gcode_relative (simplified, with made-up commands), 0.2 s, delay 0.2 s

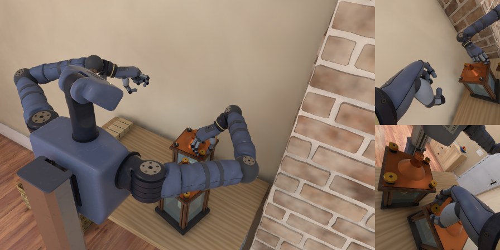R 493 -206 1074, -4 4 -100, -66 75 6, 33, tips 15 23 124, 24 71 126, 6 71 126, -10 40 66, -22 40 59. L 480 116 1281, 33 -34 -88, -62 63 -47, 18, tips 17 -24 106, 17 -70 108, 6 -44 74, -10 -40 66, -21 -39 60. Base. Camera -450 -606 1994, 71 36 -61, 51 -86 7

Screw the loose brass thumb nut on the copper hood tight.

T2 G91 G1 X0.0 Y0.0 Z0.0 A0.0 B0.0 C0.0 S18.0
